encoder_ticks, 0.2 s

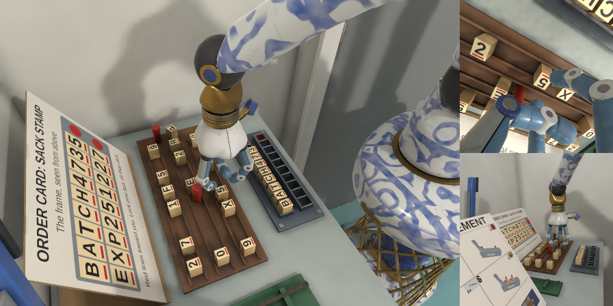R joints -17 36 -46 111 35 47 -135, 470 -138 72, 1 -1 -100, 4 100 -1, 36, tips 0 29 102, 21 12 147, -21 12 147. Torso joints 550. Base. Camera 627 233 568, -29 -62 -73, -91 42 1
1849,2457,1526,3309,2441,2586,511,36,0,29,102,21,12,147,-21,12,147,550,0,0,2048

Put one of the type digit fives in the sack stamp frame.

1844,2468,1520,3309,2457,2585,501,36,0,28,102,21,12,147,-21,12,147,550,0,0,2048
